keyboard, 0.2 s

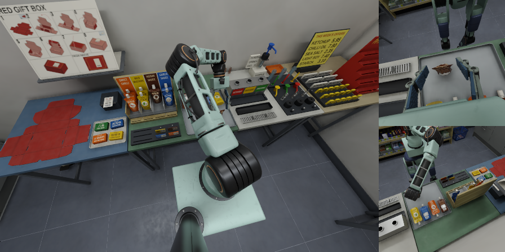R 194 631 496, 12 80 -59, -97 -4 -25, 85. Base. Camera 758, 0 87 50, 100 0 0

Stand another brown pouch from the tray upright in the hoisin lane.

> r17 s3 i11 q11 j8
